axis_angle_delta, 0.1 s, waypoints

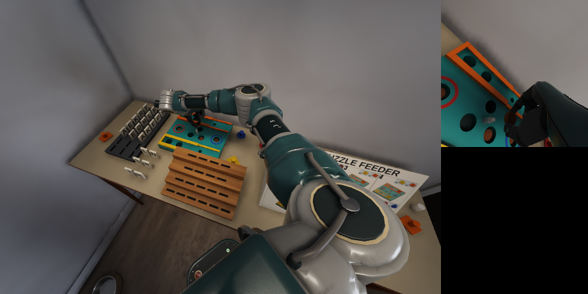R 639 -266 113, -23 -13 -96, 53 -85 -1, 10, tips 16 29 124, 15 63 125, 7 44 66, -10 41 59, -21 41 54. Base. Head -35 54. Camera 114 -45 690, 48 -33 -82, -57 -82 0

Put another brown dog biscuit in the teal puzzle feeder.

position: 3.1 2.7 -1.0; rotation: 0.04 -0.41 -0.91 2.2; gripper: 0.0; thumb: 0.1 0.7 -0.2; index: 0.1 -0.6 -0.2; middle: 0.0 0.0 0.0; ring: 0.0 0.0 0.0; little: 0.0 0.0 0.0
base: 0.0 0.0 0.0
head: 0.1 0.0
